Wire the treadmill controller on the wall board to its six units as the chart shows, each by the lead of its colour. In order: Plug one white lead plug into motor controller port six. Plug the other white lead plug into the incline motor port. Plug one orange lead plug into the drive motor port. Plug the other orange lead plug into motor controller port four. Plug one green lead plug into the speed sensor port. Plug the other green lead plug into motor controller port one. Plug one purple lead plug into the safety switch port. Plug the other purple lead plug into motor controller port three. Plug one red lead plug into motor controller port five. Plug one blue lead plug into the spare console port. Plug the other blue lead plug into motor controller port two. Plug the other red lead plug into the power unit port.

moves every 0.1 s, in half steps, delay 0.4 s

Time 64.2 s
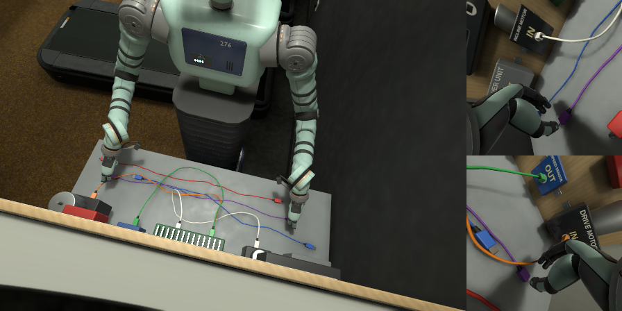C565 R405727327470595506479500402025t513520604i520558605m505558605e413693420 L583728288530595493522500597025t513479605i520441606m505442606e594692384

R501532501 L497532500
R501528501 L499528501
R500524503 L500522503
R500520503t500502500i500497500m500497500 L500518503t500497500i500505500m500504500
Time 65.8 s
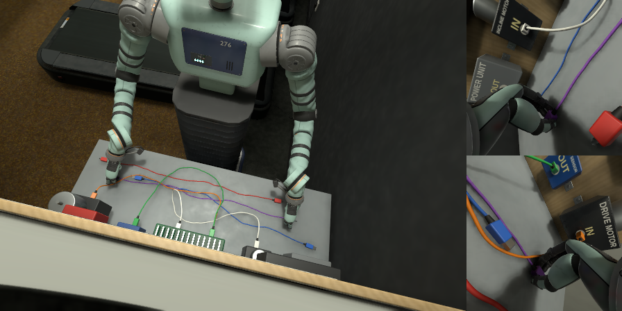C565 R405738327470595505479499402014t513523605i520550606m505551605e414693420 L582738288530595493522501597012t513474605i520450606m505449605e593693385

R503492503 L499492501
R504482501t502519493i499490496m499491496 L497482503
R506476500t501513496i499493498m500494498 L494476503t502484495i499509497
R507476499 L494478503t502487496i499508497m500507497
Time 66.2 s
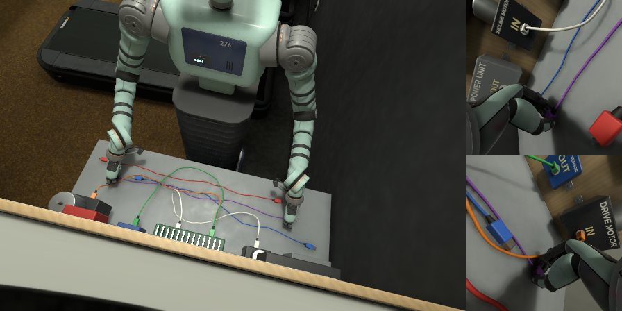C565 R405738327470595506479499402011t513525604i520549605m506549605e414693420 L582738288530595493522501597011t513473604i520450606m505449605e593693385

Rt501514496i498493498 L496484501
R501494501i499492497m500493497
hold
hold
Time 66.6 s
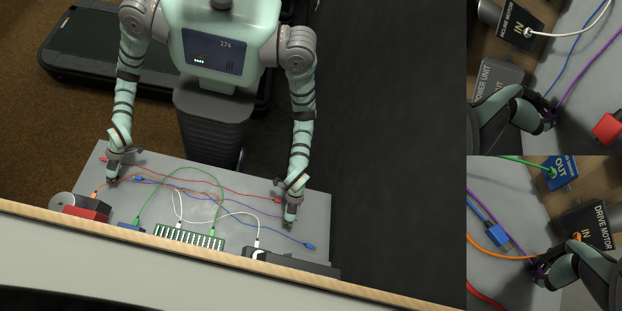C565 R406734327470595506479500402011t513526604i520549606m505550605e414693420 L581734289530595493522500597011t513473604i520450606m505450605e593693385

R501492501 L499494501500502500500
R508472500500490500500 L490474504500510500500
R516448499500480500500 L480450506499520499500
R520428497500472503500e465484496 L466434509499528499500
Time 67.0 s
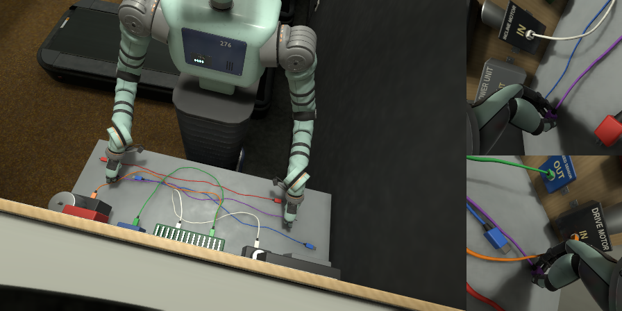C565 R406733327470595506479500402011t513525605i521549605m506550605e415694420 L581733289530595493522500597011t513474604i520450605m505450605e593693385

R520414494499466504500t502517494i498492497m499492496 L449428512499534499500t502484495
R518406493499464504500t502519494i498491497m499491496 L434434513496536496500t502482494i498509497m500508496
R518404493497464506500t502521493i497490497m499490496 L419440513494536494500t502480493i498510497m500509496
R516404493497464508500 L412444515496536496500
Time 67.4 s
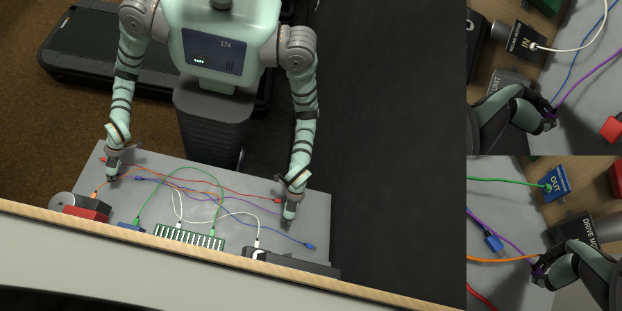C565 R409726326469595503489500401011t512525605i521549605m506550605e413693420 L577726289530595489533500594011t513474604i520450605m505450605e595692385

R514406491497464508500i498490496 L410444515496536496500
R514404491496464507500 L407446515494536494500
R514404491497464506500 L407448515494536494500
R514408489499464507500 L408450513496536496500
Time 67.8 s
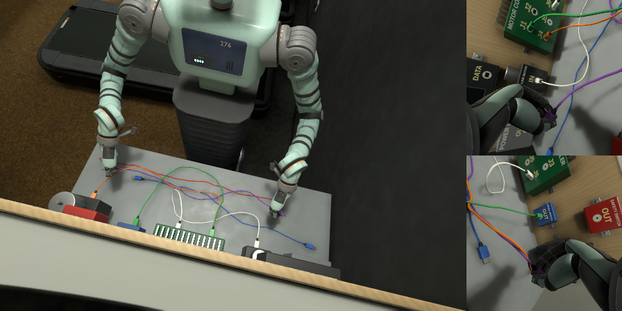C565 R413705324465593492517498401011t513526605i520549606m506549605e404688417 L562712292529593478557502582011t513473604i520450606m506450605e598690382

R515414487499464507500 L407452512497536497500e464498445
R515424484499462504500 L405458510499536496500e457496444
R513436482500462503500 L405466508500538497500e457492441
R513450476503464500500 L404476503503538500500
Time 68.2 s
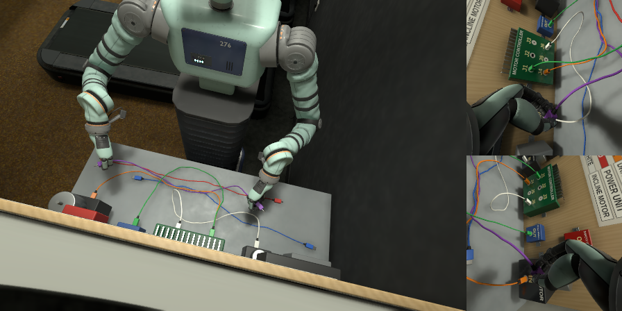C565 R416685322463591480544498410010t512526605i521548605m507549606e393679410 L541701295526591467577502563011t513473604i520450606m506450605e594690373

R514464472504464499500 L405486499504536501500
R514480466506464497500 L404494495508536503500
R514494463506464494500e513494459 L404502492510536504500
R514504460507464493500e520500457 L405508491510536504500
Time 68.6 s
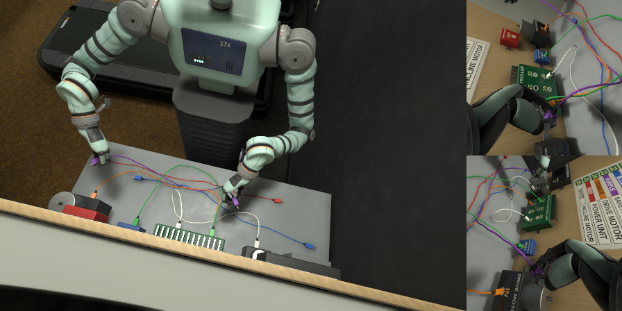C565 R419670317467589470567500426010t512526605i521548605m507549606e386668400 L519693296518590459592499539011t513473604i520450606m506450605e585689360

R513510459507464496500e521498453 L407510489511534503500e435480461
R510516453507466496500e525496449 L415516481510534504500e436478462
R505522449506466497500 L429522472507534504500e445474465
R501522450501472499500 L455524463503528503500e457474472
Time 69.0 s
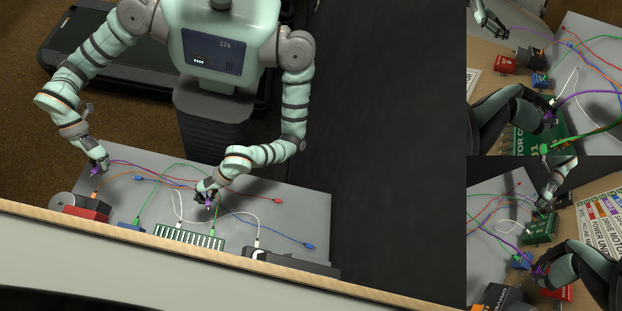C565 R422667309479592466585501448010t512526605i521548605m507549606e385664391 L497693295506592462599498512011t513473604i520450606m506450605e574685348

R498520459500480500500 L479522462501520501500t503481493e470478479
R500510477500488500500 L496512476500510503500
Rt503520492i497490496m498490495 L503502494500504503500
Rt503518494i497491497m498491496 Lt503483494i498509496m499508496
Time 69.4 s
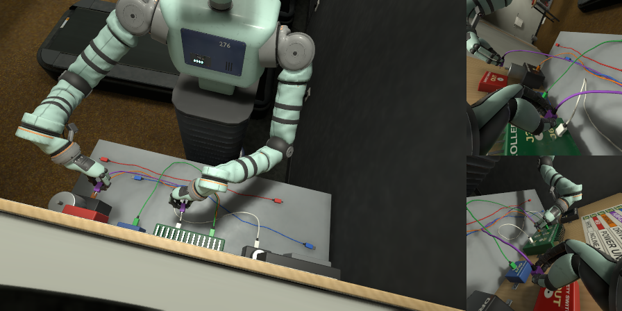C565 R424672297491594467596500473010t512526605i521548605m507549606e391663380 L479698290496595468599499486011t513473604i520450606m506450605e560680339

R501496504499502501500t503515495i498493497m498493496 Lt503486495i498508497m499507497
R500498503m499493497
Rt502515495i499492497
Rt501515495 Lm500506498
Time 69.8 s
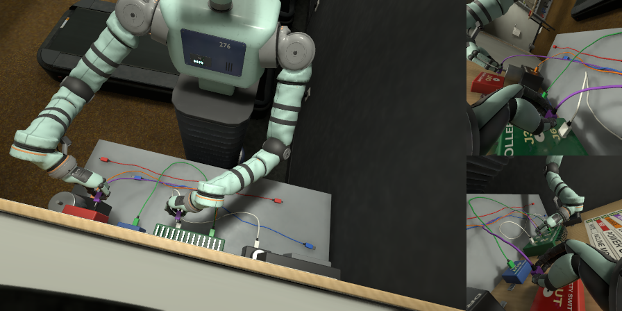C565 R424675292494594467598499480010t513526605i520549606m506549605e394662374 L477701285493595469598500479011t513473604i520450606m506450605e557677337

hold
R504496504
hold
R503496503
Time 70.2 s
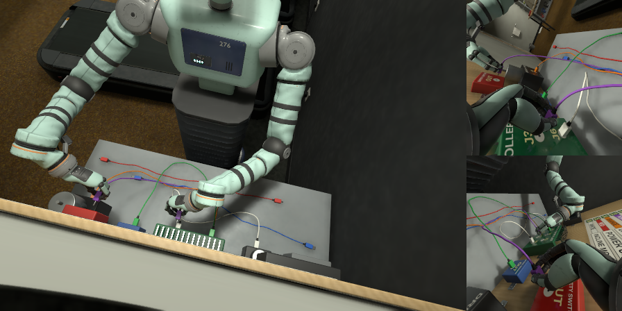C565 R423675293493594467598500479011t514526605i520549606m505549605e394662375 L477701285493595469598500479011t514474604i520450606m505450605e557677337

Lt501486495m499506497
hold
hold
R501496490500496500500 L501496490501502499500
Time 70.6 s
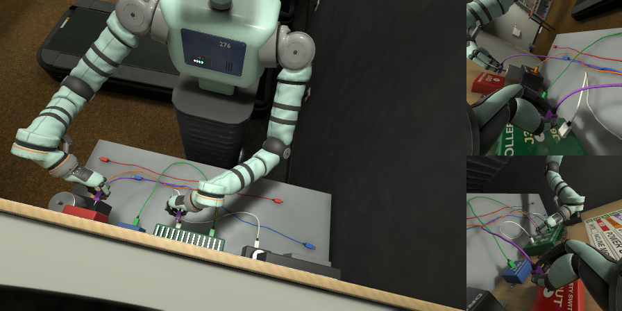C565 R424675293493594467598500479011t514526605i520549606m505549605e394663375 L477701285493595469598500479011t514473604i520450606m506450605e557677337

R498496482501494501500t500515495i498491497 L500496480501504499500
R498496482t500516495 L500496480
R500496486t499515495 L501496484500502500500t501486496i499508498
R501494490 L500496489
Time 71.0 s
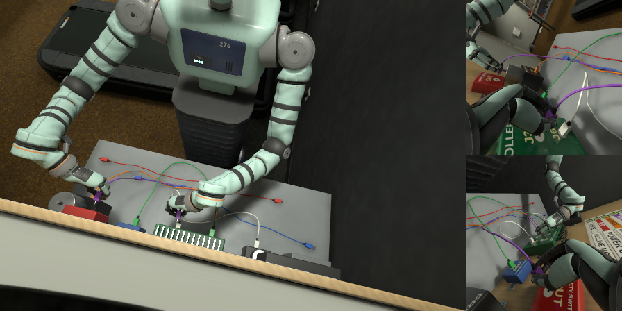C565 R424675293493594467598500479011t514526605i520549606m505549605e394663375 L477701285493595469598500479011t514474604i520450606m505450605e557677337

R501496493 L500496492e499486487
R501496496 L501496496t501484495i498509497m500507497
Rt500517495i498491497m500492497 Lt501482494i498510496m500508496
Rt501519493i498490496m500491496 Lt502480493m499509496
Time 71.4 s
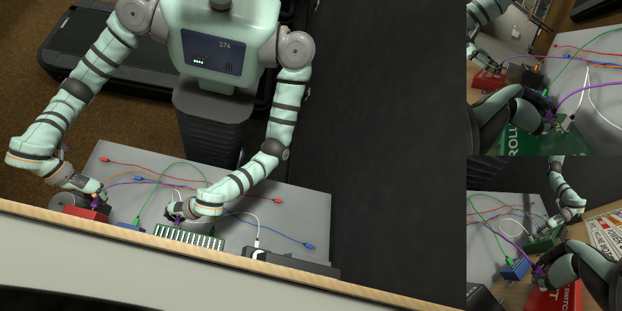C565 R423675289494594468598500482011t513526605i520549606m505549605e396660371 L477701281493595470597500477011t514474604i520450606m505450605e554674334

Rt501520493i498489496 Li498510496
Rt501524491i498487495m499489495 L501498499t502477491i498512495m499511495
R500498494t502532485i497483493m498485493 L501498496t503470485i497517493m499515492
R499498490t502533484i497482492m498485492 L501500490t503469484
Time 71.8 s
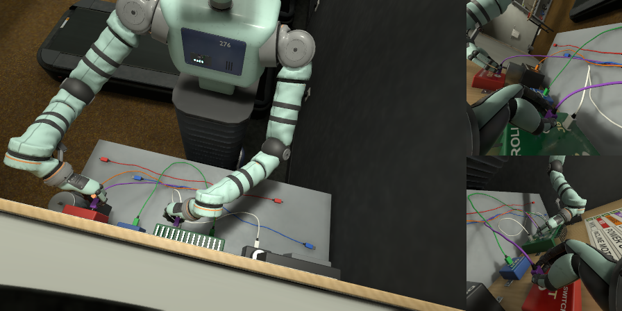C565 R423675288494594467598500482011t513526605i520549606m506549605e396660370 L476700280493595470597499476011t513473604i520450606m506450605e554672332

R496498479m498484492 L503502477t503468484m499516492
R491500472m499483491 L503502466i494517493
R491502475500500500500 L503502472500498500500
R493504479t500532484m496484492
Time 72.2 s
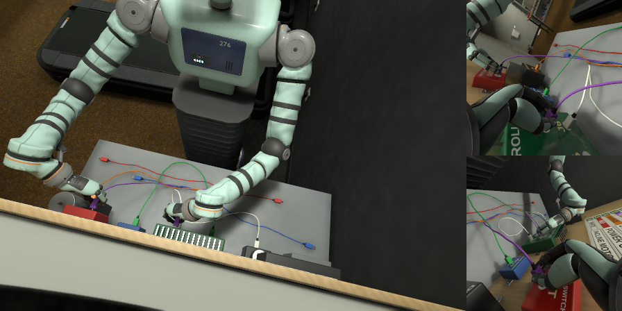C565 R422675287494594467598500482010t513527604i519549606m505549606e396660369 L476700279493595470597499476010t514473604i522450606m505450605e554672332

hold
hold
L503502492
Rt502532484m495483491 L501498504t500478491i496514495m496513494
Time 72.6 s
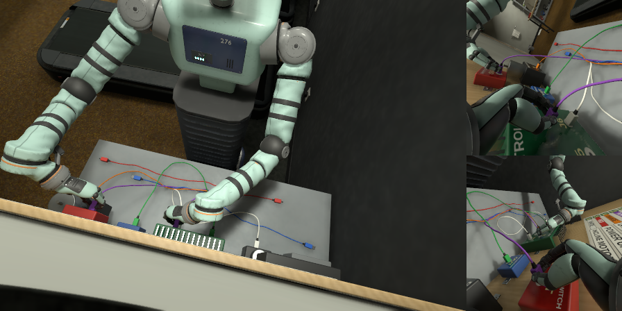C565 R422675285494594467598500483010t515527604i517550606m507549606e398658366 L476700278493595470597500477010t516471604i523449606m509449606e552670331

L501498504t501492498i499505499m498504499
Lt502500500i501499500m501500500
Lt502500500i501498500m501499500
Lt502501499i500497499m501498499
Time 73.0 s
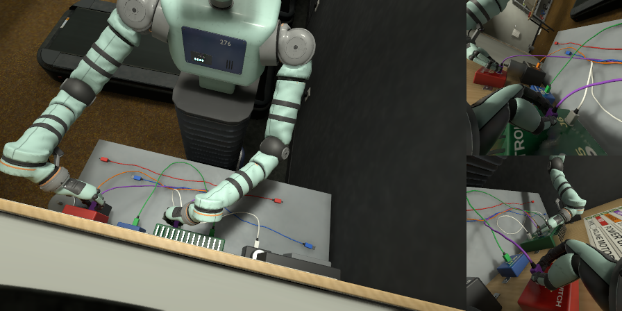C565 R422675284494594467598500483009t515527604i518549606m508549606e398658366 L476700277493595470597500477010t515471604i522449606m509449606e552670331

Lt502501499m501498499
Lt501505499i500493499m500495499
Lt499507500i499494499m499494499
Lt497505501i498496500m497496500
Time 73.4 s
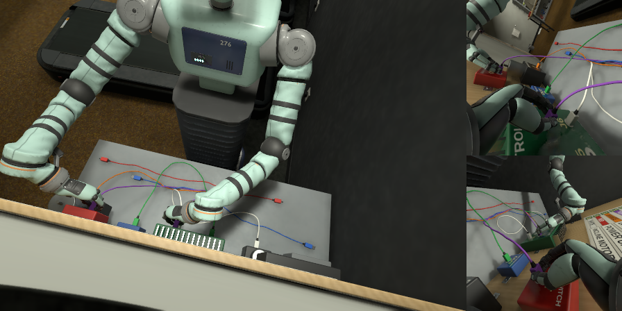C565 R422675284494594467599500483009t517527604i517549606m507549606e398658366 L476700278493595470597500477013t515473605i523448606m509447606e553670331

Lm497499500
Li499501500m497501500
hold
hold
